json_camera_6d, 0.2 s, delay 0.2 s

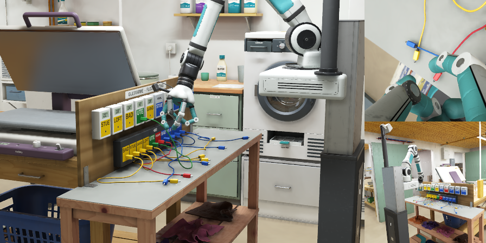R -36 18 2046, -28 93 -22, 71 36 61, 39, tips 0 28 100, 19 -6 147, 16 22 108, -16 22 108, -19 -6 146. Base. Camera 562, 0 -98 -18
{"arm": {"position": [-0.036, 0.018, 2.046], "rotation": [-0.650, -0.020, 0.760, 0.706, 0.355, 0.613], "gripper": 0.039, "thumb": [0.000, 0.028, 0.100], "index": [0.019, -0.006, 0.147], "middle": [0.016, 0.022, 0.108], "ring": [-0.016, 0.022, 0.108], "little": [-0.019, -0.006, 0.146]}, "base": [0.000, 0.000, 0.000]}

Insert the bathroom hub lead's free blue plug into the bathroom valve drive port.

{"arm": {"position": [-0.050, 0.078, 1.988], "rotation": [-0.855, -0.032, 0.518, 0.485, 0.306, 0.819], "gripper": 0.039, "thumb": [0.000, 0.028, 0.100], "index": [0.020, -0.006, 0.146], "middle": [0.016, 0.022, 0.108], "ring": [-0.016, 0.022, 0.108], "little": [-0.020, -0.006, 0.146]}, "base": [0.000, 0.000, 0.000]}
